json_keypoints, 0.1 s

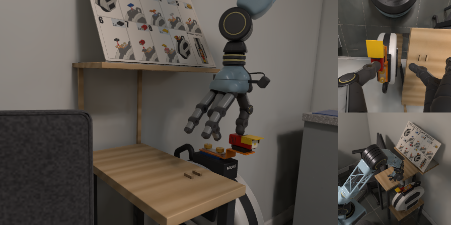R 596 -101 909, 0 -1 -100, 25 97 -1, 73, tips 0 -48 174, 30 124 157, 0 48 178, -30 125 157. Base. Camera 307 559 1059, 60 -79 -15, -79 -61 3
{"arm": {"points": [596.2, -99.8, 1028.7, 584.9, -146.3, 909.2, 607.8, -56.1, 908.2], "thumb": [0.0, -48.4, 174.3], "index": [30.3, 124.1, 157.2], "middle": [0.0, 48.0, 178.2], "ring": [-30.3, 124.5, 156.7]}, "base": [0.0, 0.0, 0.000]}

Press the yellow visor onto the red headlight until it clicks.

{"arm": {"points": [593.7, -108.4, 1007.3, 584.4, -146.8, 884.4, 607.2, -54.3, 890.8], "thumb": [0.0, -51.5, 178.2], "middle": [0.0, 48.1, 178.4], "ring": [-30.3, 124.6, 156.6]}, "base": [0.2, 0.0, -0.001]}
